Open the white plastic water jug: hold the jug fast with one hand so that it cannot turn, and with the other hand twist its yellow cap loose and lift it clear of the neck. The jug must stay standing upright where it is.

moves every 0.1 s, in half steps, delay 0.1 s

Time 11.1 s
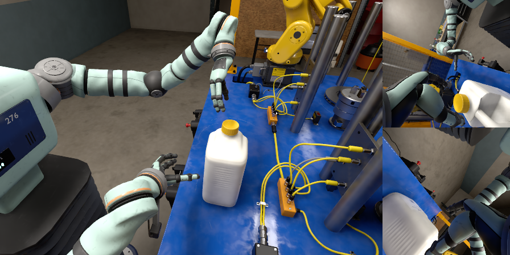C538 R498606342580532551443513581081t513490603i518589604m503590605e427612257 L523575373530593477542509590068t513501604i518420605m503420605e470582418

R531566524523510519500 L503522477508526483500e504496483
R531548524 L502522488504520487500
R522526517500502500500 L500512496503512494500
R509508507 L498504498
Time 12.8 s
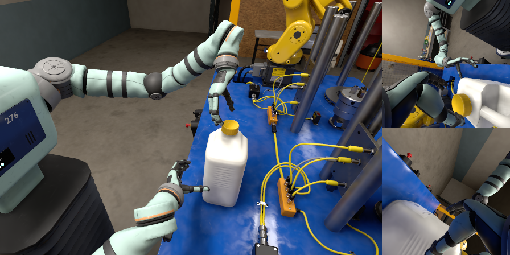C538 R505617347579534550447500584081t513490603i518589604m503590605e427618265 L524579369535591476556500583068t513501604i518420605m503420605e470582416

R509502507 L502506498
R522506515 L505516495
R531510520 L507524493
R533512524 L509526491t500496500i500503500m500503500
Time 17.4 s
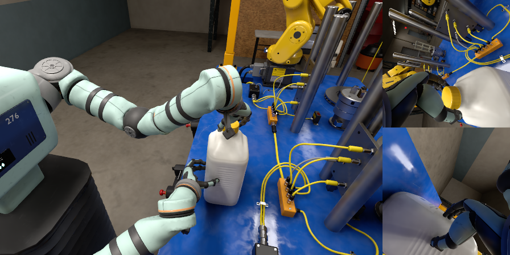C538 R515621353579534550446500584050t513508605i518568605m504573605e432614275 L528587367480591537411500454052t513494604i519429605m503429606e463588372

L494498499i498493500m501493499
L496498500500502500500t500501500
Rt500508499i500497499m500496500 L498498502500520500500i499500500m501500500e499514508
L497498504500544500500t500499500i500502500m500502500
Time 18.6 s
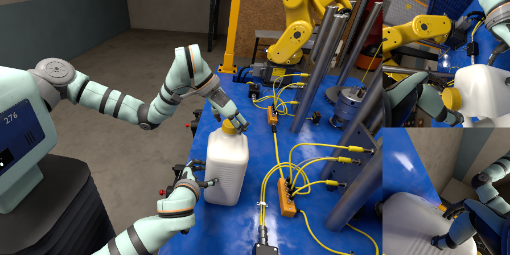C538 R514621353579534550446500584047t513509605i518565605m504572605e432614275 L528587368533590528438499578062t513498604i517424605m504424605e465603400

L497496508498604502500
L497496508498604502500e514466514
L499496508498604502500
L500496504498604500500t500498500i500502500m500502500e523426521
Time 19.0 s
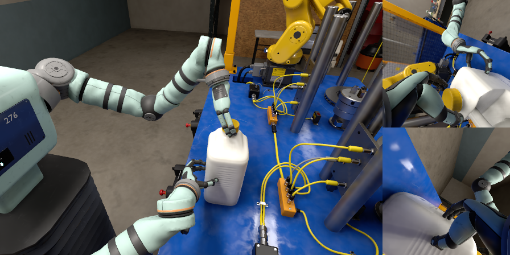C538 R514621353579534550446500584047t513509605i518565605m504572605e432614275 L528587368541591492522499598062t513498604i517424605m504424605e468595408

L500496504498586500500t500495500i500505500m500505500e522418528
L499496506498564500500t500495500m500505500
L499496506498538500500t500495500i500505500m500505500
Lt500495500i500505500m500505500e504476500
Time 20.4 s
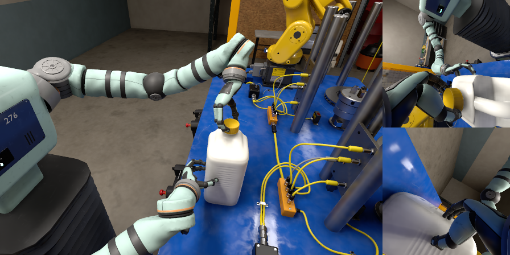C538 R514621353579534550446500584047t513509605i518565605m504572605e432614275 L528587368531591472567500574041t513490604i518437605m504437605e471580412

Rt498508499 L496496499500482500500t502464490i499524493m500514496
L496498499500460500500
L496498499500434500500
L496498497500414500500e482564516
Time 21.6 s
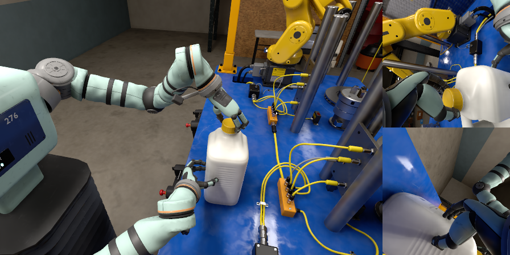C538 R514621353579534551446500584046t512510604i518565605m504572605e432614275 L528587367524591533419500559040t511489605i519437605m503437605e468594414

L498496502502424498500t506466490i498525492
L496496502502450500500
L494496503502464502500
L496496500502468500500
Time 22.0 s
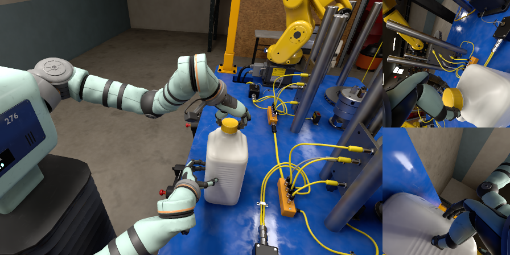C538 R514621353579534551446500584046t513510605i518565605m504572605e432614275 L529586368505591541401500512040t513489605i518437605m503437605e469591401

L495490493502472498500e514444512
L494494499502470502500e522404550
L493496507500460504500
R500498502 L494492503498452502500
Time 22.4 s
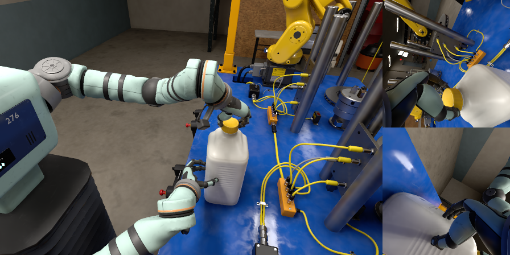C538 R514621353579534550446500584046t513510605i518565605m504572605e432615274 L529586368493590542401500484039t514488605i518436605m502436606e472575403

L494488503498462500500
L492490503498482500500
L492492501
Lt502467490i499527491m502516494
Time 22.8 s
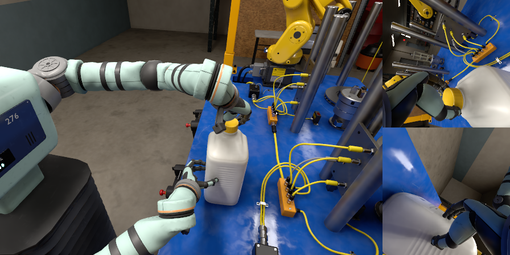C538 R514621353579534551446500584046t513510605i518565605m504572605e432614275 L529585368486591540406500467039t515488605i518436605m503436606e473566403

hold
L492484501e500482496
L492466501e496464500
L487452512500512500500t501467490m500516495e498466516
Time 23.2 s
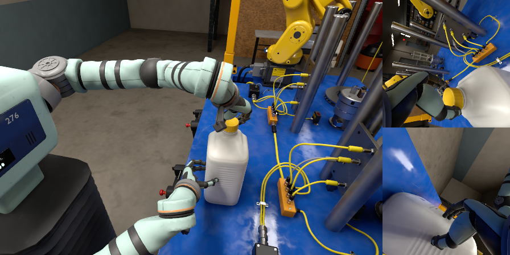C538 R515621353579534551446500584046t513510605i518565605m504572605e432614275 L529584368486591539406500467039t515488605i519437605m504436605e472564403

L483450528500530502500e498482545
Rt500508499i500498499m499495499 L484460548500546502500e492498580
L486476562500556500500t500465490i498524493m500514496e485514603
Rt500508499i500498500 L485490570500566500500
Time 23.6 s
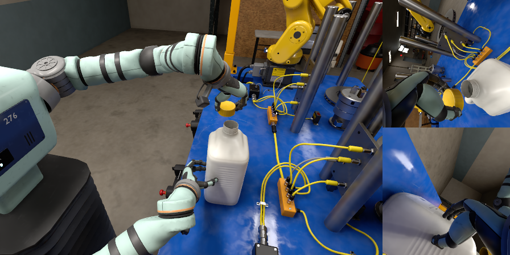C538 R514621353579534550446500584044t513511605i518564605m504571605e432614275 L526575375497591542400500493039t515489604i518438605m504438605e471559414

L483498573500572502500
L483506571500576502500
Rm500495500 L484512568500578500500
L486520566500578500500e451564577
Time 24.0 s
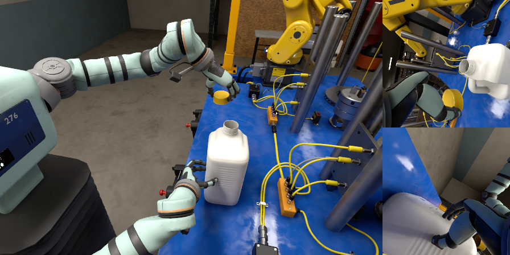C538 R514621353579534550446500584043t513511604i518564605m504570605e432614275 L523576391522591535415500553039t513489604i516438605m503438605e461573442

L486526562502576502500e451564561
Rm500496500 L487534560500576502500e457560544
L489540556500578502500e462558531
L490550552500578500500t500465490m502514495e472554516
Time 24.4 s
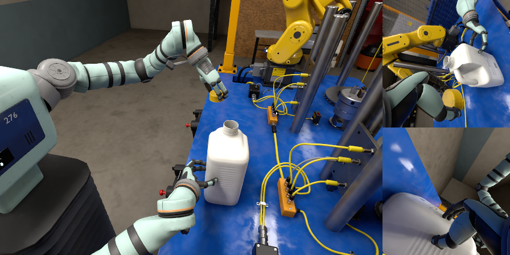C538 R514621353579534550446500584043t513511604i518563605m504570605e432614275 L521582402537591520452500588039t513489604i516438605m503438605e453583451

L492558547500578500500e480546504
L493572543500576502500e489540495
L495588539500574502500e498536486
L494604531500556502500e494544485
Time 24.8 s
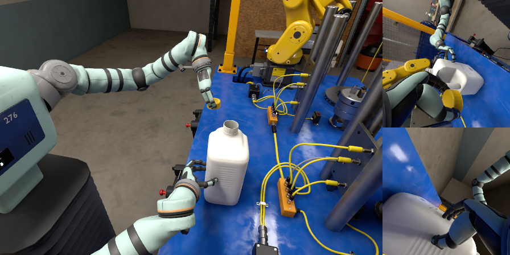C538 R514621353579534550446500584043t513511604i518563605m504570605e432614275 L519599412542590494515500599039t511490604i517439605m504437605e448596453

L495614521500526502500e484558484
L496618513
L497616508
L497608504502500500500t504465490i500523492m500514495
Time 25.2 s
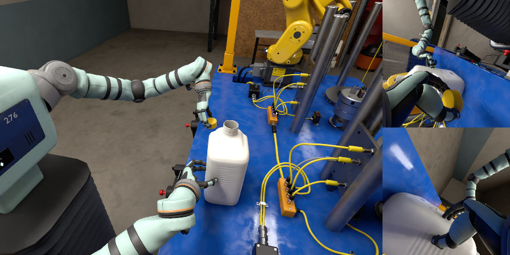C538 R514621353579534550446500584043t513511604i518563605m504570605e432614275 L519622415541591488527500596039t510490604i517439605m504437605e444606450

L496594500
L498578500
L498564500
L498550500t505464490e495526478
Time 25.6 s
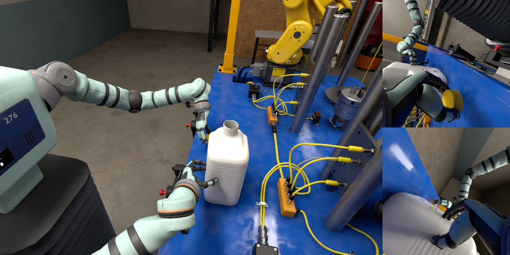C538 R514621353579534550446500584043t513511604i518563605m504570605e432614275 L519642415541591489527500596039t510490604i517439605m504437605e440616446

L498534500
L498518498
L498504500
L498500500
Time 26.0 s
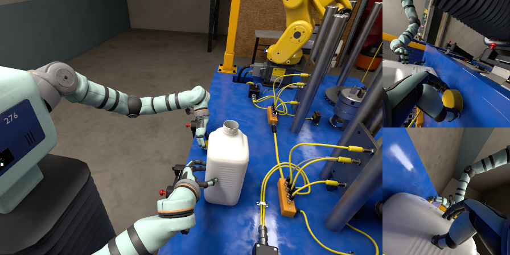C538 R514621353579534550446500584043t513511604i518563605m504570605e432614275 L518649415541591489527500596039t511490604i517439605m504438605e439620443

hold
Rt499508500
hold
hold
L502498502t505464490
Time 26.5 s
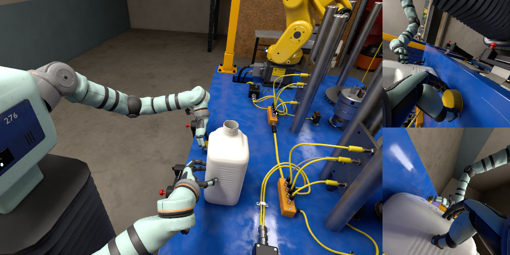C538 R514621353579534550446500584043t513511605i518563605m504570605e432614275 L518649415541591489527500596039t511490604i517439605m504438605e439620443

hold
hold
Lt504465490i500521493
Rt499504500m500498500 Lt502483498i500510498m500506499
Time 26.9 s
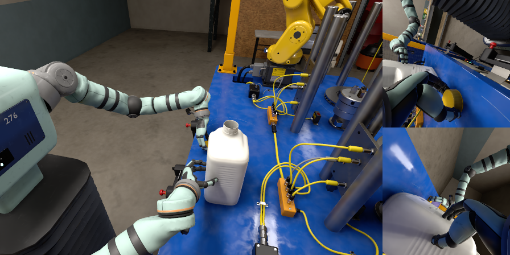C538 R514621353579534550446500584043t513511605i518563605m504570605e432614275 L519649415541591489527500596039t512490604i517439605m504438605e439620443

Rt500499500i500501500m500501500 Lt499500500i499500500m500500501
Lt500501500i499499500m500499500
Rt500498500i500502500m500502500 Lt500501500i500499500m500498500
Rt500498500i500503500m500503500 Lt500501500i500498500m500498499
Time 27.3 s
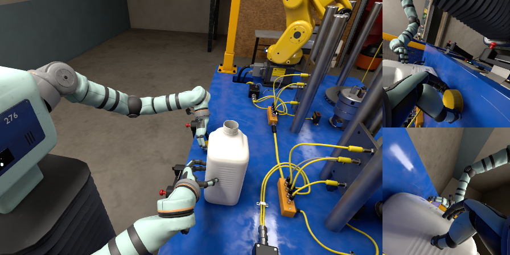C538 R514621353579534550447500584046t513509605i518564605m504571605e432614275 L519649415541591489527500596043t512493605i516437606m503436606e439620443

Rt500497500i500504500m500504500 Lt500503500i500497500m500497500
Rt500494500i500512500m500506500 L498496498t501504500i500491500m500493500
Rt499494500i500512500m500503500 Lt501501500i501493500m500494500
Rt499495499i500507500m500501500 Lt501499500
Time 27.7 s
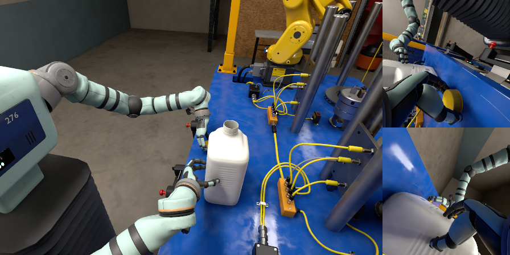C538 R515621354579535550447500585057t513505605i518572605m504576605e432614275 L519649415541591489527500596052t512495605i517431606m503431606e439620443

Ri500502500m500501500 Lt500499500i501498500m500497500
R487492492t500494500i500506500m500506500 L496486499t500505500i500493500m500493500
R473486481t500489499i500509500m500512500 L496470500t500511500i500488500m500488500
R458480471t500489499i500509500m500512500 L490452503t500515499i500485499m500484500
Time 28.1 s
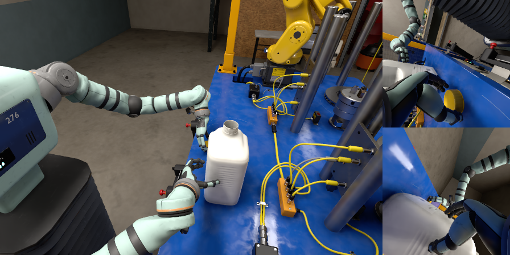C538 R513620353579535550447500585069t512498604i518580606m504580605e432614274 L519648416541591489527500596059t512497605i518425606m503425606e439620443

R445474463i500507499 L485438508
R432470456 L476430517i500494498m500493499
R421466451 L465426527i500498499
R422466453 L460430531
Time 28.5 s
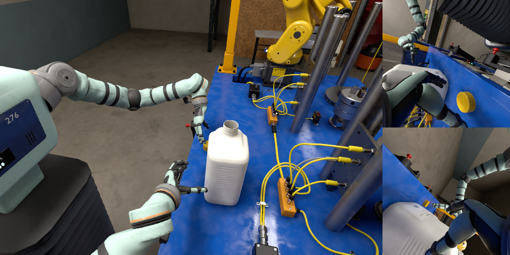C538 R501615344580534550447501585081t512489603i518589604m504590605e426618263 L515635419541591489527499596081t512510603i518412605m503411605e438615449

R426468459 L458440533
R439474467 L463454529
R454480473 L471468524e482486520
R472486483e482506488 L482480514
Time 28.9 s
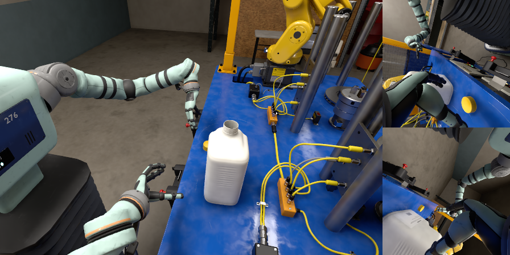C538 R487609336580534550447501585081t512489603i518589604m504590605e417619250 L507623425541591489527499596081t512510603i518411604m503411605e432609459

L493490505
hold
R498496498 L498496498
hold
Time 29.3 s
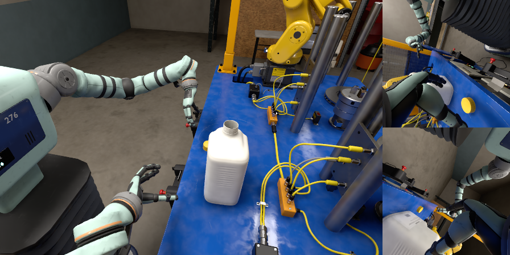C538 R485608334579535550447500585081t512489603i518589604m504590605e415620249 L506622427541591489527500596081t512510603i518411604m503411605e431608460

hold
hold
hold
hold
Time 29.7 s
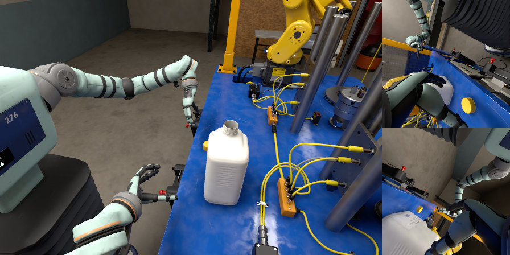C538 R484608334579534550447500584081t512489603i518589604m504590605e415620249 L505622427541591489527500596081t512510603i518411604m503411605e431608460

hold
hold
hold
hold
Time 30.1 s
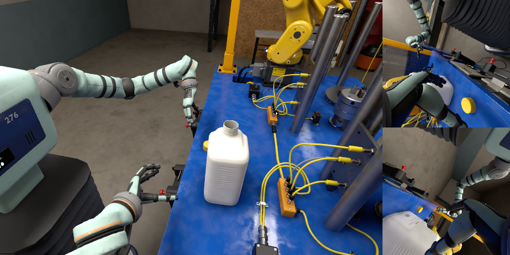C538 R484608334579534550447500584081t512489603i518589604m504590605e415620249 L506622427541591489527500596081t512510603i518411604m503411605e431608460

hold
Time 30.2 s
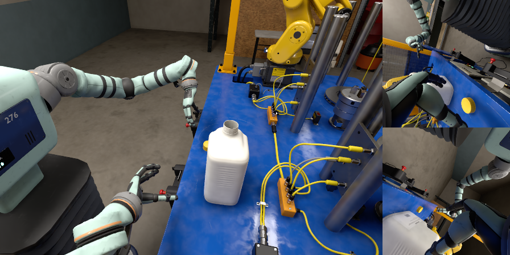C538 R484608334579534550447500584081t512489603i518589604m504590605e415620249 L506622427541591489527500596081t512510603i518411604m503411605e431608460

hold
hold
hold
hold
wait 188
done
